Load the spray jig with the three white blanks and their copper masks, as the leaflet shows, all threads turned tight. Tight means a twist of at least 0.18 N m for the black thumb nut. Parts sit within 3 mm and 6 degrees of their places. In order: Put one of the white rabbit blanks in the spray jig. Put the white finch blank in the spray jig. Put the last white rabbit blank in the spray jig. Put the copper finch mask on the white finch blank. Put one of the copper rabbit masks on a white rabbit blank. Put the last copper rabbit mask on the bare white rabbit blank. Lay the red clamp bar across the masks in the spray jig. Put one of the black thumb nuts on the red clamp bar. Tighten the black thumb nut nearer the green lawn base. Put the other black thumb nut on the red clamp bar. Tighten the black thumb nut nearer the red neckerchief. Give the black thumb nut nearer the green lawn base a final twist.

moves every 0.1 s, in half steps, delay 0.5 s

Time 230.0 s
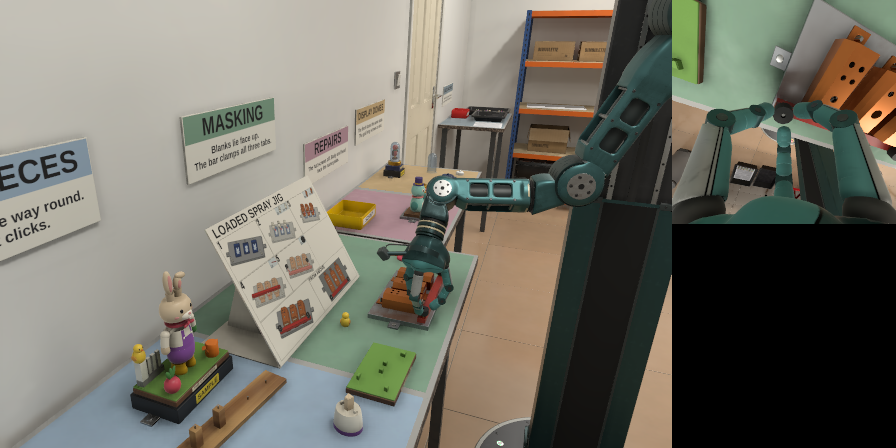C521 R545637485500600500531500595029t500477652i520511652m480511652e613565489

Rt500508500i493496500m507496500
Rt500511500i491495500m510494500
Rt500501500i499499500m502499499
Rt500503498i496497497m506496496
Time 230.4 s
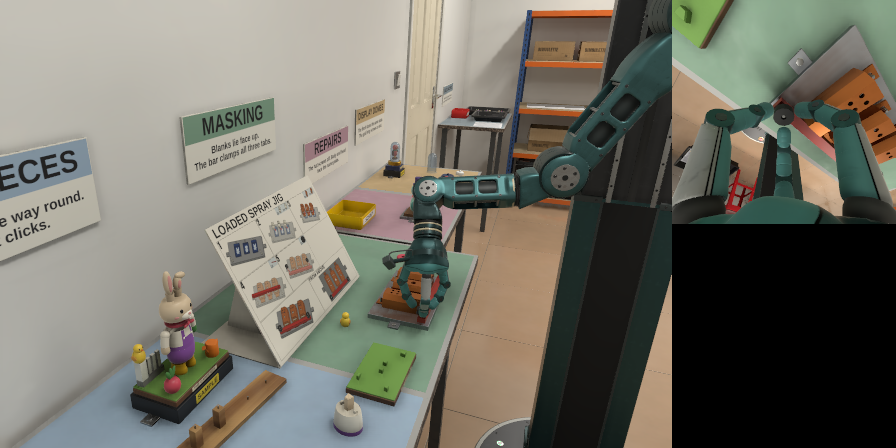C521 R546637484500600500513500599030t500477652i520512652m480512652e611564490

Rt500503497
Rt500508498i492495497m509495497
Rt500508498
hold
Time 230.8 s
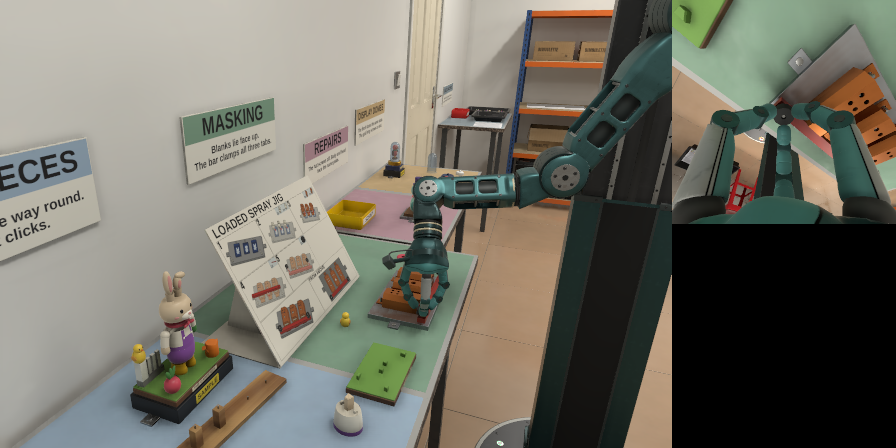C521 R545637484500600500513500599020t500482653i516509653m483510654e611564490

R500506500
R500514500i494497497m507496496
R500522500500510500500t500503499i493496497m508495496
R500524500500550500500t500504498i492495496m510495495
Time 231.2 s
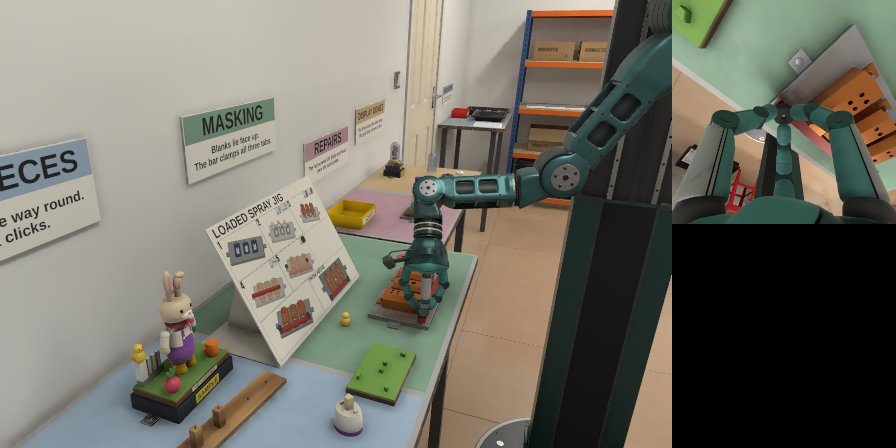C521 R546637484500600500513500599018t500482652i514508651m485509652e611564490

R502524501501592498500t500505498i491495496m511494495
R502524501501612498500t500506497i491495495m512493494
R501524498501614498500t500508497i489494494m513493494
R501524498501610498500
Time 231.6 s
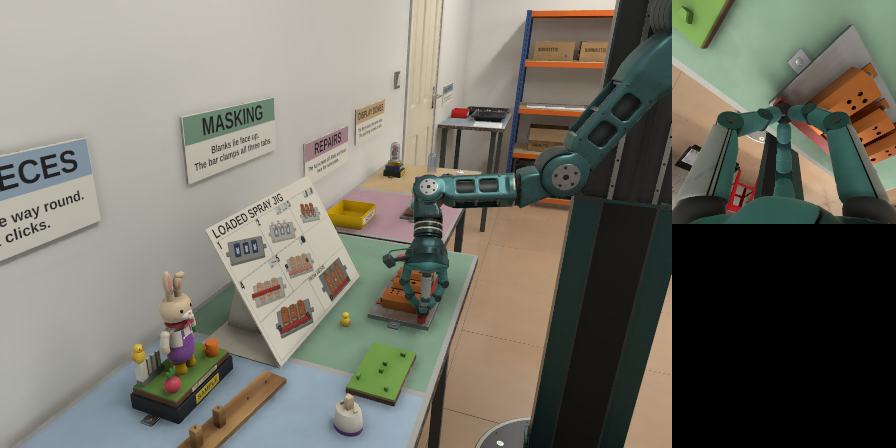C521 R546636484500600500514500599012t500487651i513507651m486508652e611563490

R500524500501602498500t500509496i487493493m514492493
R498524499502570501500t500510495i486492492m516491491
R498524499502532501500t500510495i485491491m517490491
R498522499501510498500
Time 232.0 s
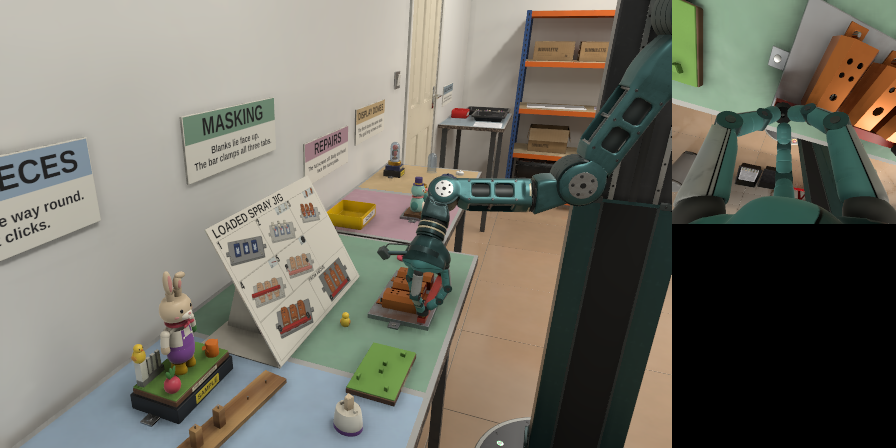C521 R546636485500600500570500572012t500487651i512507651m487508651e623569486

Rt500512494i483490490m519489490
Rt500513493i482490489m520489488
Ri481489488m520488488
R498516499504504505500t500510495i485491491m517490491
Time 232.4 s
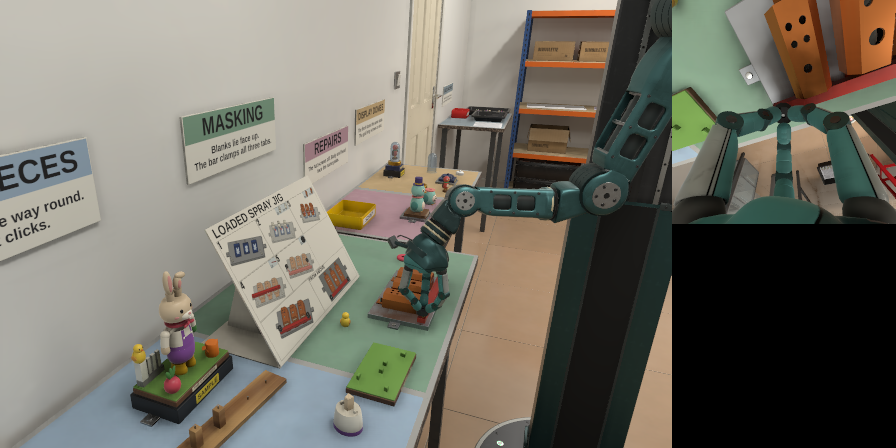C521 R546636485499600500598501521012t500487651i512507651m487508651e628571484

R501508498508502511500t500500499i495497497m506497497
R498502499503478506500t500491501i506503501m495503501
R497500501500442496500t500489502i508505502m492504502
R496498503498418490500i509505502m490506502
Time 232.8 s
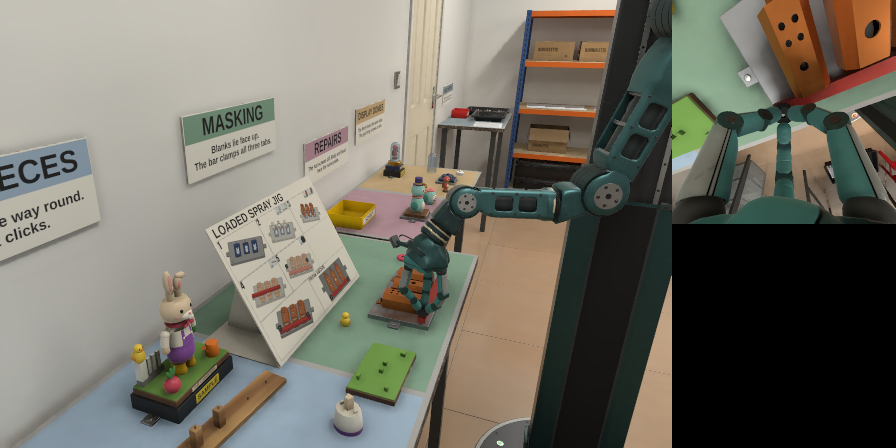C521 R546636485500600499598500520012t500487651i512507651m487508651e628571484

R496496503497402494500t500496501i505503501m494503501
R499498502499392497500m498501500
R500504500500386500500
R498508499497396501500
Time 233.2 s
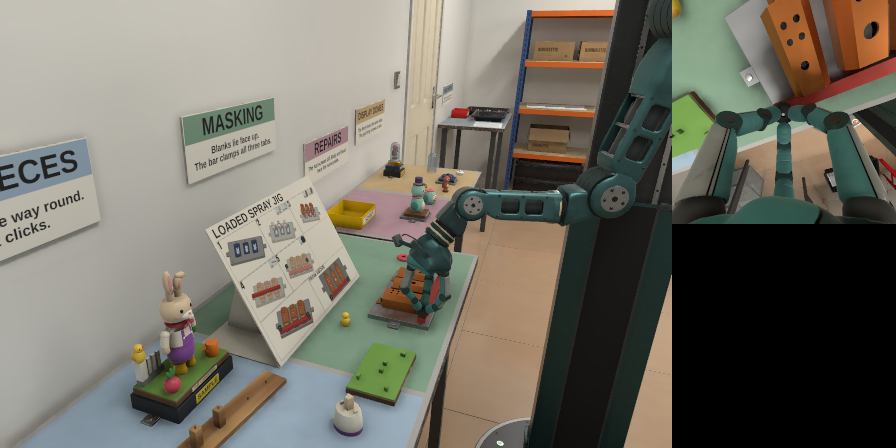C521 R546636484496600502595503531017t500482651i514508651m486508651e629572484

R498506499497438501500
R498502499500478500500
hold
R502498501500500500500
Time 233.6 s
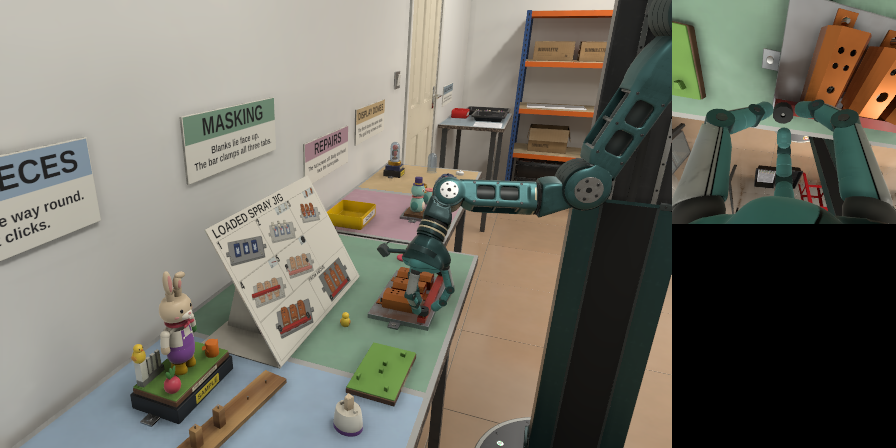C521 R546636485500600501549499587032t500476653i521512653m479512652e617567488

hold
hold
hold
hold
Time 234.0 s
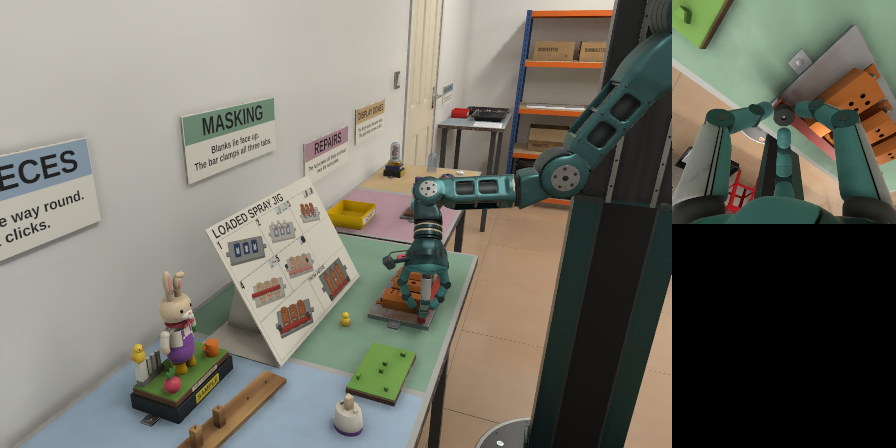C521 R545637484500600500513500599032t500476653i521512653m479512652e611564490

R500502500
R500502500
hold
hold
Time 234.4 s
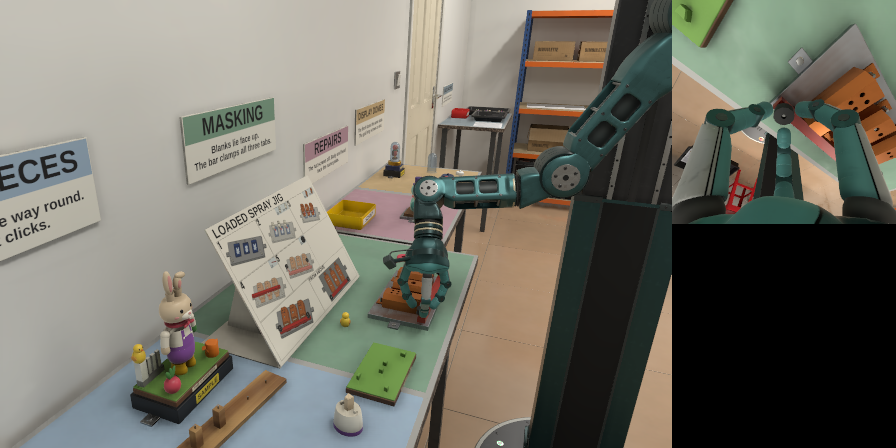C521 R546637484500600500513500599032t500476653i521512653m479512652e611564490

Rt500504500i497498500m503498500
Rt500509500i492495500m508496500
Rt500512500i489494500m510494500
Rt500503498i496498498m503498498
